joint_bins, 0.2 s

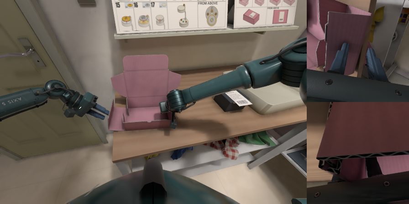R joints 104 20 -128 105 -126 57 -87, 526 -87 28, 56 -2 -83, -13 99 -11, 25. L joints 74 65 -87 97 -61 58 -157, 465 231 55, 7 -65 -76, -7 76 -65, 32. Torso joints 294. Base. Head 0 43. Camera 110 0 468, 73 0 -68, 0 -100 0

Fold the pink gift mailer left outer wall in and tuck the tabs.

128 128 128 128 128 128 128 56 127 120 130 132 128 120 137 158 128 128 128 128 128 128
